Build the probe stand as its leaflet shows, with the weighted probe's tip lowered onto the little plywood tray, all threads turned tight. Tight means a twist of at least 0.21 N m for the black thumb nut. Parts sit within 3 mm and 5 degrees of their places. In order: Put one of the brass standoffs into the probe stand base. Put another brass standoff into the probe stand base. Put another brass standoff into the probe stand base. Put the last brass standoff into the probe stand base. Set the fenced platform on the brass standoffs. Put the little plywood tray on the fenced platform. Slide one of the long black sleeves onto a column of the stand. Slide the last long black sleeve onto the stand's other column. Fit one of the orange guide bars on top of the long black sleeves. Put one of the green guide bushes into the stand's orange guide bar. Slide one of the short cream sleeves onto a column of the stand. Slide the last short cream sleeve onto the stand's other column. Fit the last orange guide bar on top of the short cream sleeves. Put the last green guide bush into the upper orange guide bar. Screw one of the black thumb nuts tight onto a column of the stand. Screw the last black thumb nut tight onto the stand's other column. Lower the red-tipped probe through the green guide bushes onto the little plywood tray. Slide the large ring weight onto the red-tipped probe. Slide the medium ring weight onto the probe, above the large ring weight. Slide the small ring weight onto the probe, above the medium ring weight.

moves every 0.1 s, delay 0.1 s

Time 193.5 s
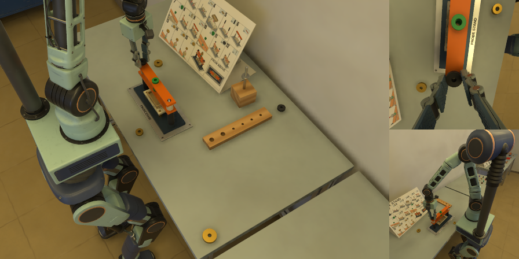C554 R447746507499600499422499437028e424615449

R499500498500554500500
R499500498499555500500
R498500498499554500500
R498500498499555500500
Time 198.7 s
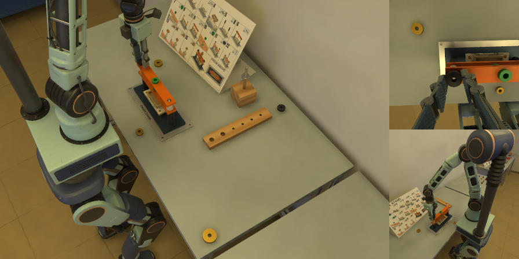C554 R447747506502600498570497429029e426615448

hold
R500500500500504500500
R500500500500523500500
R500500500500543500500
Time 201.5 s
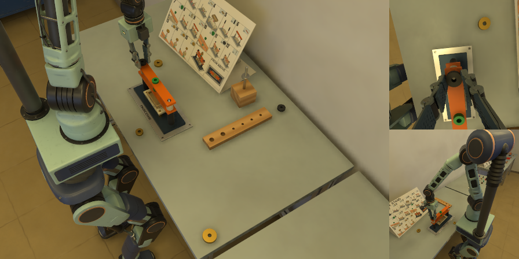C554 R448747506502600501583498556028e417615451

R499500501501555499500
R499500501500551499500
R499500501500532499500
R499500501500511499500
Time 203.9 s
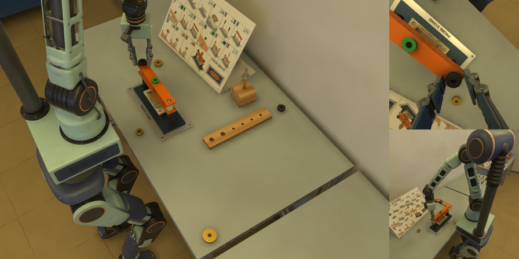C554 R447747506498600500401498484039e423615450

R500500500500441500500
R500500500500442500500
R500500500500442500500
R500500500500441500500
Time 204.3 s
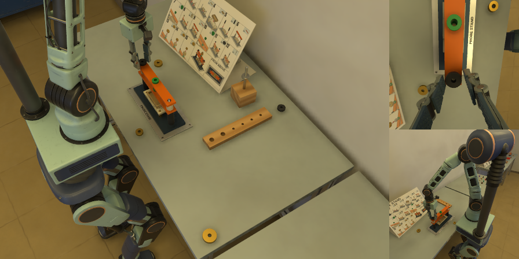C554 R447747506499600499441499420039e424615450

R499500500500441501500
R500500500500441501500
R500500500500442500500
R500500500500445500479e499499498
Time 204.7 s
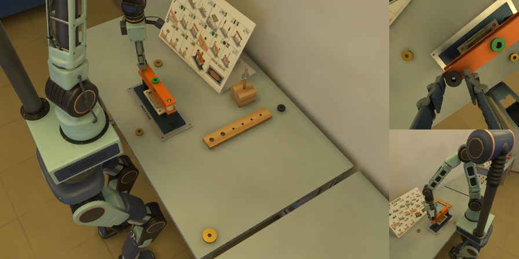C554 R447747506501600498525498403039e426615449

R499500500500465500500
R499500500500487500500
R500500500
hold
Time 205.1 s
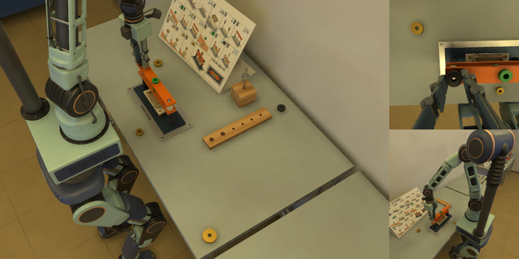C554 R447747506502600499571498430029e426615448

hold
R500500500500504500500
R500500500500523500500
R500500500500544500500
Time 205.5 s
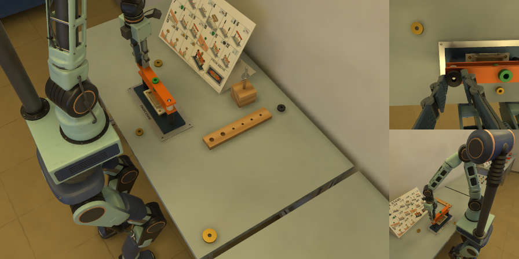C554 R447747506502600498566498425028e426615448

R500500500500554500500
R500500500500555500500
R500500500500554499500
R500500499500554499500
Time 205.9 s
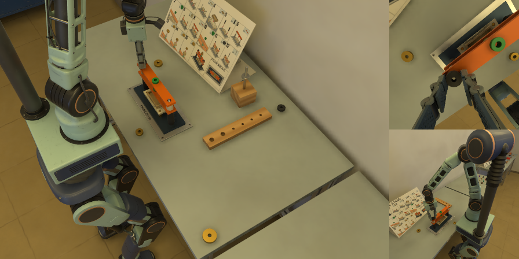C554 R447747506500600498493498400028e425615450

R500500499500555500500
R500500499500554500500
R500500498500554499500
R499500498500554499500
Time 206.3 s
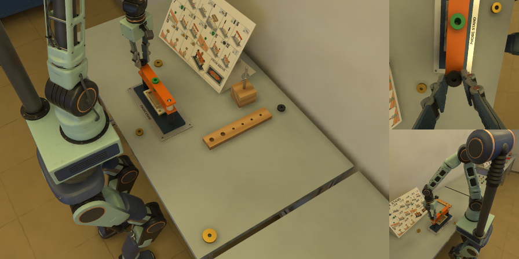C554 R447747507499600499422499437028e424615450

R499500498499555500500
R499500498499554500500
R498500498499554500500
R498500498499554500500
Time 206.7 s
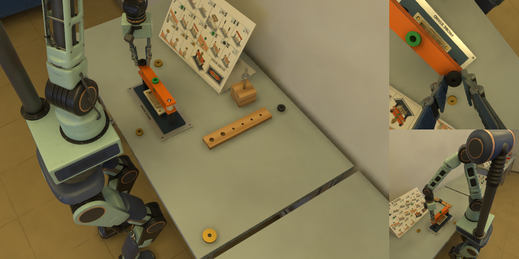C554 R448747507499600501401499515028e422615450

R498500498500555500500
R498500498500555500500
R497500498499555500500
R497500499499554500500
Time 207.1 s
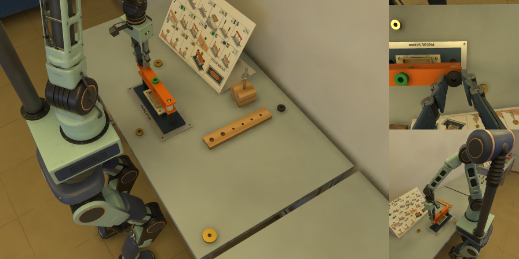C554 R448747506500600502444498583028e420615450

R497500499499554500500
R497500499500554500500
R497500500500554500500
R497500500500554500500
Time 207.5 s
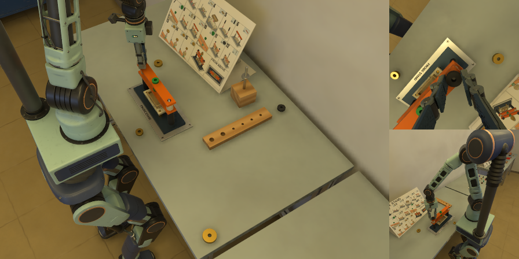C554 R448747506501600502523498597028e418615450

R497500500500555500500
R498500501500554500500e493500504
R498500501500555500500
R498500501500554500500
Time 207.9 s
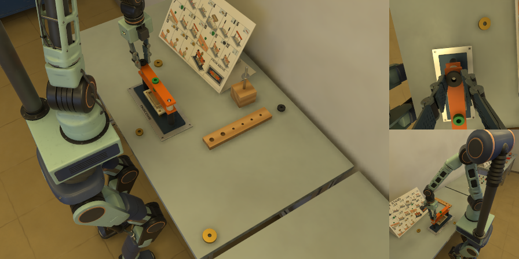C554 R448747506502600501588498548028e416615452

R499500501501555500500
R499500501501550499500
R499500501500530499500
R499500501500511499500
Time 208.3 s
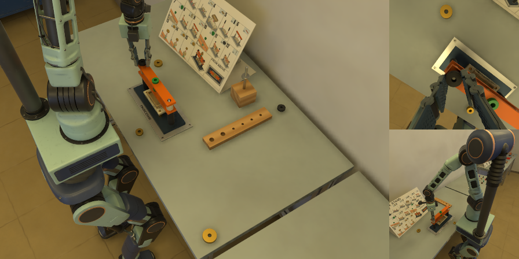C554 R447747506502600500597498475028e414615453

hold
hold
R500500501500474500510
R500500501500450500500
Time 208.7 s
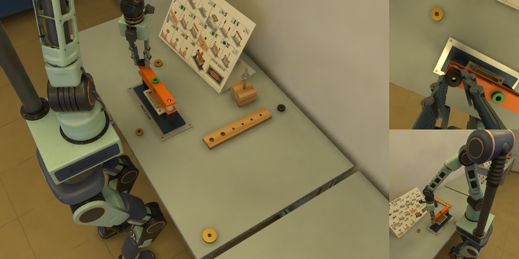C554 R447747506501600500597498475029e415615453

R500500500500442500500
R500500499500440500500
R500500500500440500500
R500500500500442500500
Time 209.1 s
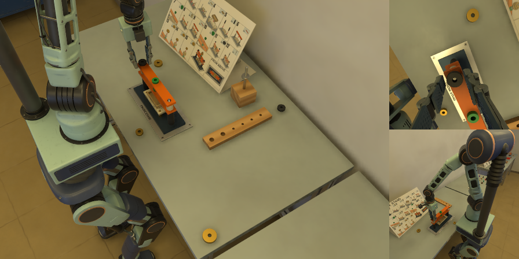C554 R447747506502600501581498559039e417615451

R500500500500442501500
R500500500500442501500
R500500500500442500500
R500500500500440500500
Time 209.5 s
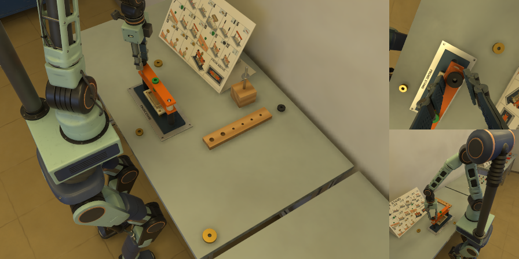C554 R447747506500600501505498600039e419615450

R500500500500442501500
R501500500500442501500
R501500500500441501500
R500500501500442500500e501501502
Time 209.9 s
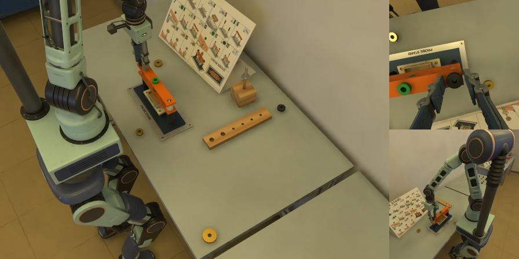C554 R447747506499600501426498567039e422615450

R500500501500442500500
R499500500500442500500
R500500499500441501500
R500500500500441501500
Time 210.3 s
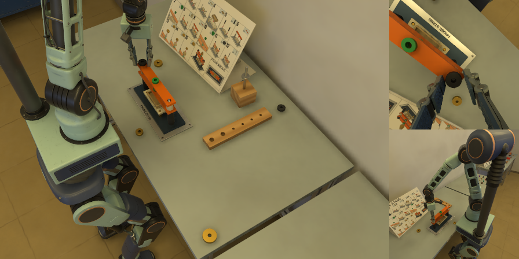C554 R447747506499600500401499484039e423615450

R500500501500442500500
R500500500500442500500
R500500500500442500500
R500500500500441500500
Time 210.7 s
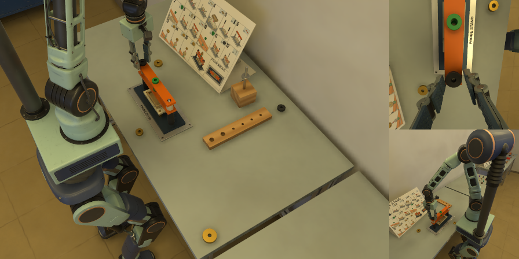C554 R447747506499600498449498414039e425615450

R499500500500441500500
R499500500500441501500
R500500500500441501500
R501500500500446500479
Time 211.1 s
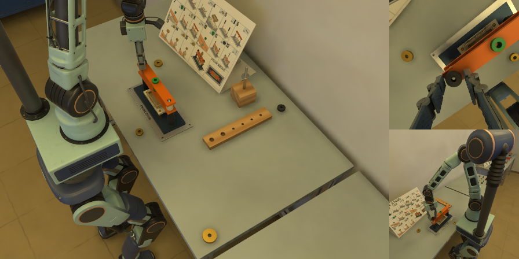C554 R447747506501600498536498407039e427615449

R500500500500466500500
hold
hold
hold
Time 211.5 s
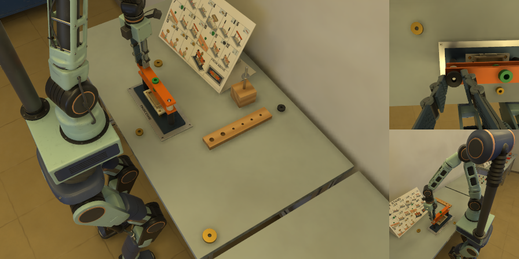C554 R447747506502600498570498429029e427615448

hold
R499500500501504500500
R499500500501523500500
R499500500500545500500
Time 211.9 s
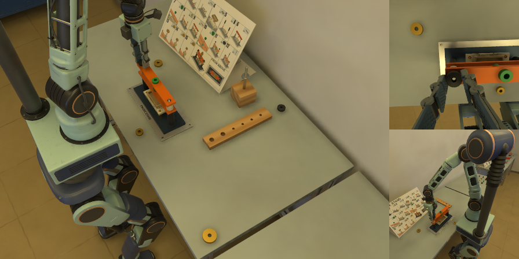C554 R447747506502600499565498424028e427615448

R500500500500554500500
R500500500500556500500
R500500499500557500500
R500500499500556500500
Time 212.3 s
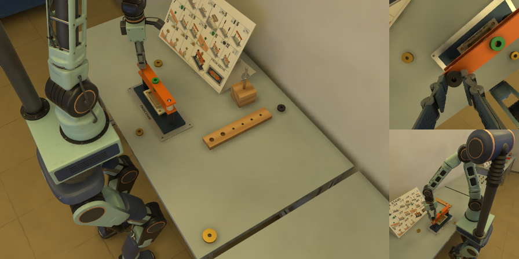C554 R447747506500600498490498401028e426615449

R499500499500556500500
R499500499500556500500
R499500499500556500500e493499502
R499500498500556500500
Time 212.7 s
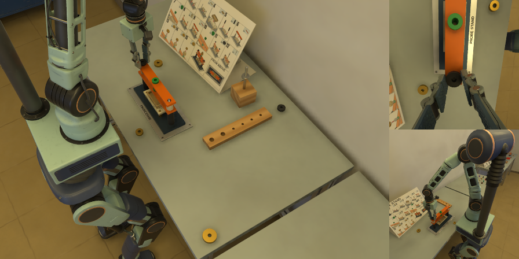C554 R448747507499600499419499442028e424615450

R499500498499557499500
R498500498499557499500
R498500498500556500500
R498500498500556500500
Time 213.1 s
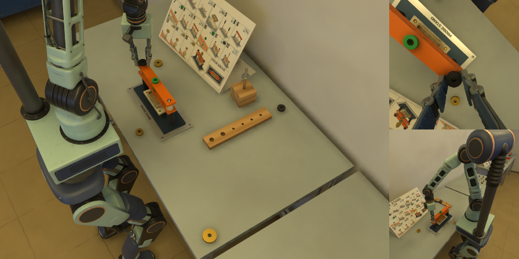C554 R448747507499600501403499523028e422615450

R498500499499557500500
R498500499499557500500
R498500499500556500500
R499500500500557500500
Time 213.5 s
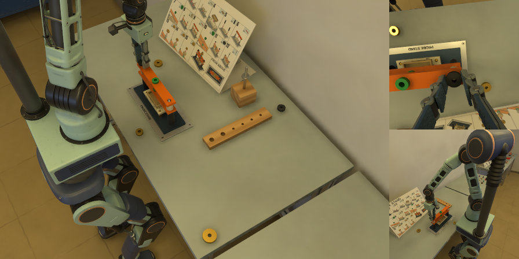C554 R447747506500600501453499588028e420615450

R500500500500557500500
R500500500500555500500
R500500500501549499500
R501500499501543499500
